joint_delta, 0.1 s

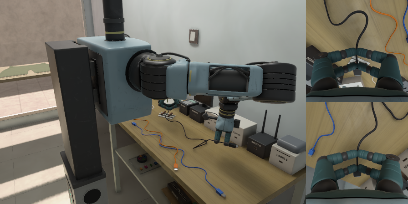R joints 91 43 -115 109 84 -65 30, 419 -157 86, -3 2 -100, 81 59 -1, 0, tips 19 -5 110, 19 7 110, -19 7 109, -19 -7 109. L joints 95 55 -121 110 83 -65 21, 430 244 90, 0 1 -100, -83 56 0, 0, tips 19 5 110, 19 -8 110, -19 -8 109, -19 8 109. Torso joints 755. Base. Camera -225 -715 602, 46 80 -37, 86 -51 -2

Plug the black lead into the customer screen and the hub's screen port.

R488427515417532498309500t500504497i500494496m500496498r500504498 L490437506438525512312501t500496497i500506496m500504497r500496497 B500500500
